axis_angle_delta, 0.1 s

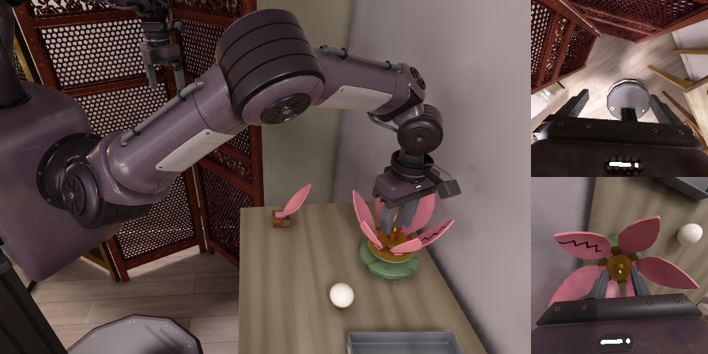R 450 -544 104, 0 0 -100, -88 47 0, 40. L 480 146 236, 0 0 -100, 0 -100 0, 110. Base. Camera -110 -655 577, 65 51 -57, 60 -80 -3

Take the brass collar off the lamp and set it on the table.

right position: 0.0 0.0 -1.7; rotation: -0.26 -0.94 0.21 0.2
left position: 0.0 0.0 0.0; rotation: -0.75 -0.66 0.06 0.1
base: 0.0 0.0 0.0
